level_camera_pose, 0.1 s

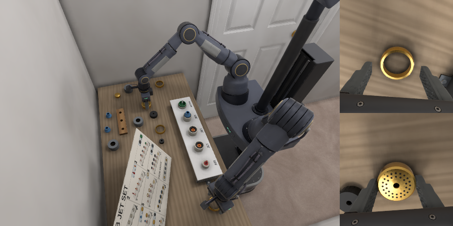R -141 966 815, 0 100 0, -21 0 98, 59. L 205 954 237, 0 100 0, -45 0 89, 76. Base. Camera 1812, 0 79 61, 100 0 0
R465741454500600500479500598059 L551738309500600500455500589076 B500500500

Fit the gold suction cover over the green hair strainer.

R466738453500600500479500598049
